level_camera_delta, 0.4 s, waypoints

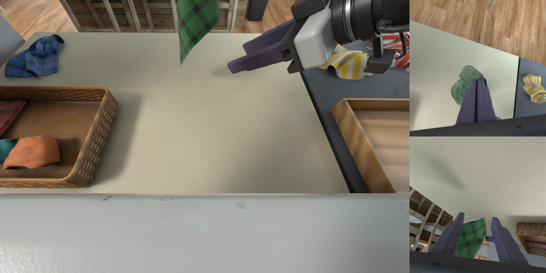R 80 213 317, -56 66 50, -57 13 -81, 53. L -41 -4 416, 20 87 46, 88 -36 30, 2. Base. Head 0 60. Camera 1144, 0 87 50, 100 0 0

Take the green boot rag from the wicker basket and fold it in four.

R477496503503518526503 L501500501498492494498 B500500500
